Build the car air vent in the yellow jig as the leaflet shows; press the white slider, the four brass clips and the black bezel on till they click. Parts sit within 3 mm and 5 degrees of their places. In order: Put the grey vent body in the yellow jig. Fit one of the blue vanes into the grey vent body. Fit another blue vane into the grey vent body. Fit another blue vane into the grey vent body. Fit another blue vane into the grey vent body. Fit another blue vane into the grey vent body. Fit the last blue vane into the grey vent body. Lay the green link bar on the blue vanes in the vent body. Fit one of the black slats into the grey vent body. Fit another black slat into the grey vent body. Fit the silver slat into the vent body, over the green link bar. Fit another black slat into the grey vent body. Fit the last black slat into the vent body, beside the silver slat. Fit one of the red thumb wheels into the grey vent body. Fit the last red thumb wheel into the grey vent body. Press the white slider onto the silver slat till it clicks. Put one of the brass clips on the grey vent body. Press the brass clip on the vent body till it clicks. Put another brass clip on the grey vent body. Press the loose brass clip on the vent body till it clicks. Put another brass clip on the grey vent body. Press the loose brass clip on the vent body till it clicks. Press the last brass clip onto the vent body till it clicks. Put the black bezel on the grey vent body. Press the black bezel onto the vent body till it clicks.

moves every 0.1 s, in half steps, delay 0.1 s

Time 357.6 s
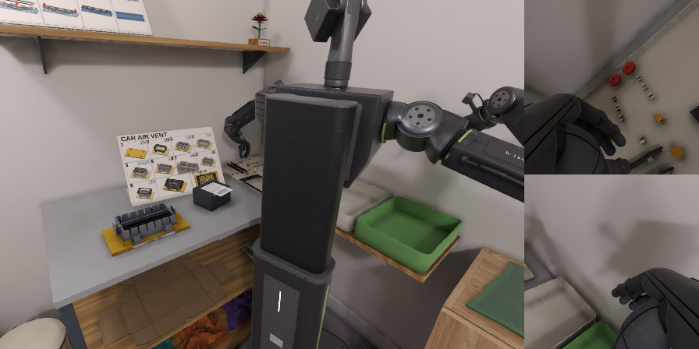C524 R641557449451585520540502592080t513490603i518589604m503590605r489590602l476588586e647556353 L477624586491600498432492427011t513473605i520449606m505449605r492466555l482466549e514537540

L476550553490518511500
L478542541
L486526525
hold
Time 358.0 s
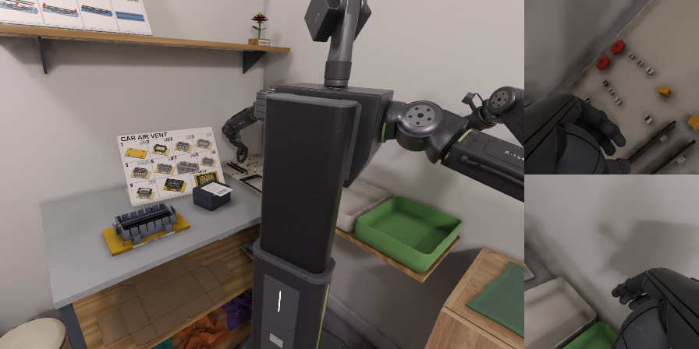C524 R641557449451585520540502592080t513490603i518589604m503590605r489590602l476588586e647556353 L473633595484598492424482437011t513473605i520449606m505449605r492466555l482466549e504550539

hold
hold
hold
hold
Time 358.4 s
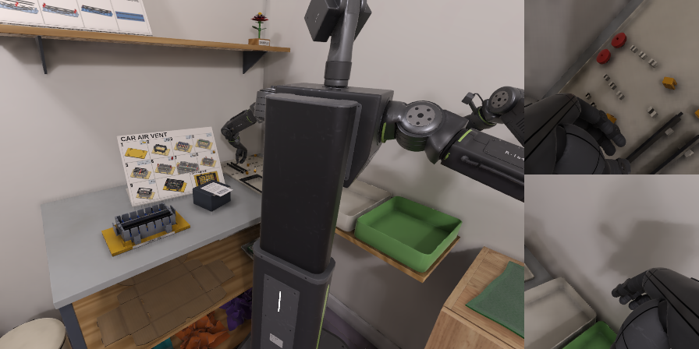C524 R641557449451585520540502592080t513490603i518589604m503590605r489590602l476588586e647556353 L472634597483598493424482437011t513473605i520449606m505449605r492466555l482466549e501552539

hold
L500516500
L500532500
L500542500e485544487
L499538497e487542487
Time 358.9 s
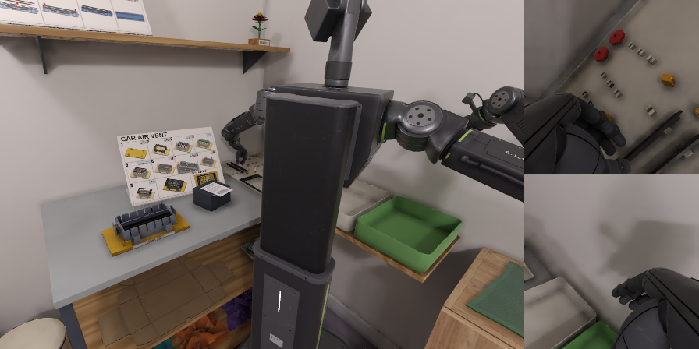C524 R641557449451585520540502592080t513490603i518589604m503590605r489590602l476588586e647556353 L472638597483598493424482437011t513473605i520449606m505449605r492466555l482466549e500554538

L499526497
hold
hold
hold
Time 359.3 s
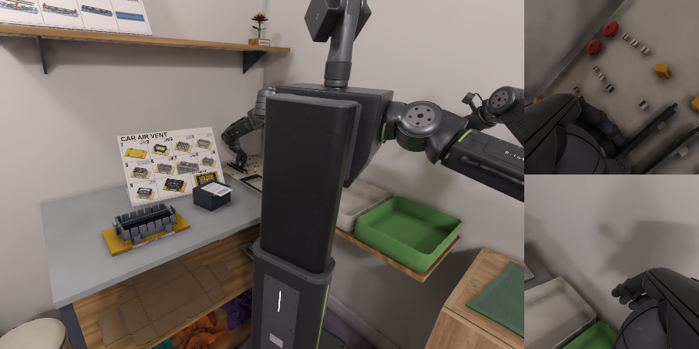C524 R641557449451585520540502592080t513490603i518589604m503590605r489590602l476588586e647556353 L472642597483598493424483437011t513473605i520449606m505449605r492466555l482466549e498560536

hold
Lt500494500i499507500m500505500l501501501
hold
Lt500494500i500508499m500505500
Lt500494500i500505499m500505500
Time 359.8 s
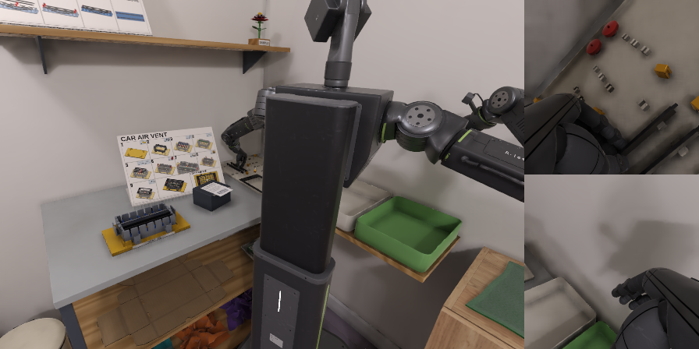C524 R641557449451585520540502592080t513490603i518589604m503590605r489590602l476588586e647556353 L472642597483598493424483437002t513468605i520454606m505454605r492466555l482467550e498560536

Lt500497499m500501500
Lt501492497i498506498m500502498r500500499l500500499
Lt501490495i498507497m499503497r500500497l500500498
Lt501490496
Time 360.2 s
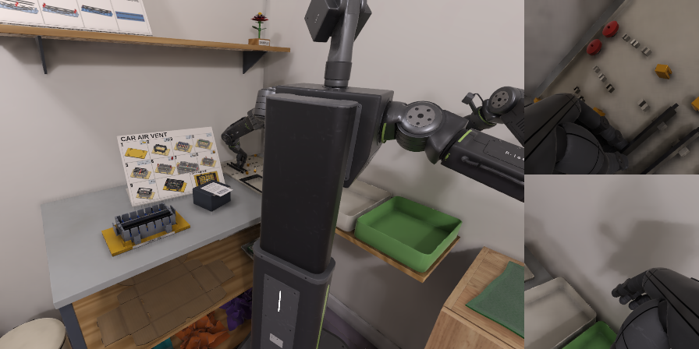C524 R641557449451585520540502592080t513490603i518589604m503590605r489590602l476588586e647556353 L472642597483598493424483437000t513467605i520455606m505454605r492466555l482467550e499560536

Ll501500498
Lm500503499r500500498l501500498
Lr500500498
hold
Lr500500498l500500498
L499498496
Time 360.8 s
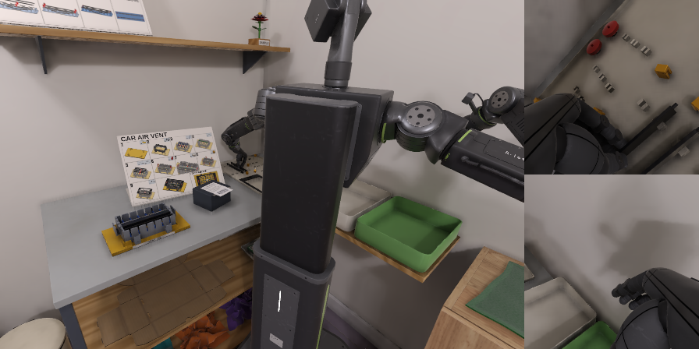C524 R641557449451585520540502592080t513490603i518589604m503590605r489590602l476588586e647556353 L472642597483598493424483437000t513467604i521455606m505455605r492466551l483467547e498560536

hold
Lr500500498l500499498
hold
hold
